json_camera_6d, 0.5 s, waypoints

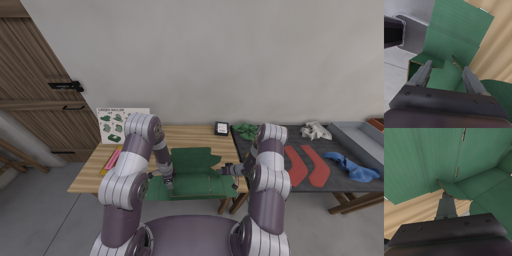R 175 288 846, -55 31 78, -84 -16 -52, 0. L -135 316 770, 0 73 69, -21 -67 71, 74. Base. Camera 844, 0 -73 -69
{"right": {"position": [0.175, 0.288, 0.846], "rotation": [0.038, 0.937, -0.347, -0.837, -0.160, -0.524], "gripper": 0.000}, "left": {"position": [-0.135, 0.316, 0.770], "rotation": [-0.978, 0.143, -0.149, -0.207, -0.671, 0.712], "gripper": 0.074}, "base": [0.000, 0.000, 0.000]}

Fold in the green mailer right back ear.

{"right": {"position": [0.112, 0.312, 0.822], "rotation": [0.041, 0.935, -0.352, -0.834, -0.162, -0.527], "gripper": 0.000}, "left": {"position": [-0.135, 0.320, 0.774], "rotation": [-0.979, 0.141, -0.145, -0.202, -0.671, 0.713], "gripper": 0.076}, "base": [0.000, 0.000, 0.000]}
